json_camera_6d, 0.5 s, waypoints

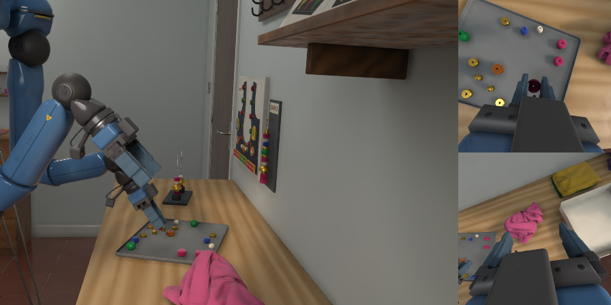R -166 43 908, 67 74 10, -3 16 -99, 94. L -208 210 1327, 53 84 15, 2 17 -99, 26. Camera 515, 5 -99 -16
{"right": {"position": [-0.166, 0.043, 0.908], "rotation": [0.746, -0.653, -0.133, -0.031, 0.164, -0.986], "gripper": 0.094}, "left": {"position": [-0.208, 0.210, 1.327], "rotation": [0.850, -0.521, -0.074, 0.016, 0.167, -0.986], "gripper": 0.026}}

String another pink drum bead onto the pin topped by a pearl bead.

{"right": {"position": [-0.166, 0.042, 0.908], "rotation": [0.746, -0.653, -0.132, -0.031, 0.164, -0.986], "gripper": 0.094}, "left": {"position": [-0.204, 0.112, 1.498], "rotation": [0.846, -0.533, -0.004, 0.101, 0.168, -0.981], "gripper": 0.000}}
